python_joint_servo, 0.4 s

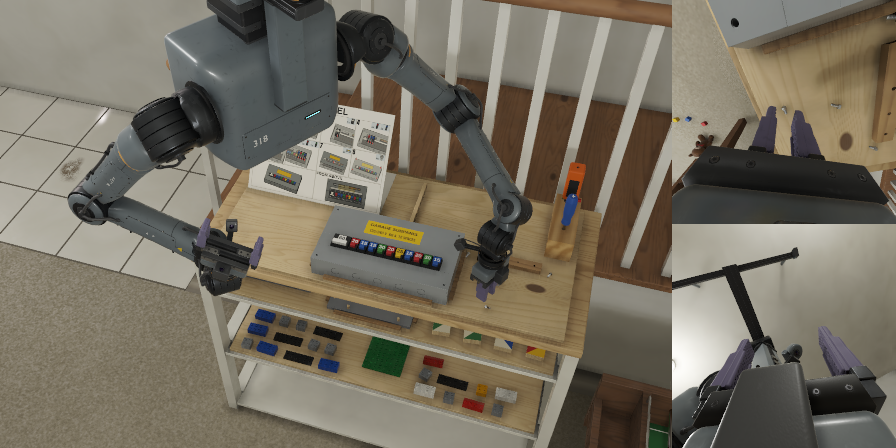R joints -43 23 -21 130 44 72 143, 240 -246 580, 38 0 92, 73 61 -30, 94. L joints 15 42 -37 75 -62 -40 93, 389 362 73, 0 0 -100, -12 99 0, 24. Torso joints 715. Base. Camera 1145 -676 1625, -56 41 -72, 62 78 -3
right.servo_j([-0.752, 0.395, -0.363, 2.277, 0.772, 1.265, 2.493])
right.gripper.move(0.094)
left.servo_j([0.268, 0.737, -0.650, 1.301, -1.076, -0.693, 1.629])
left.gripper.move(0.024)
torso.move(0.715)
base.move(0.000, 0.000, 0.000)

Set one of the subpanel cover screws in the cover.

left.servo_j([0.211, 0.671, -0.546, 1.257, -1.043, -0.758, 1.931])
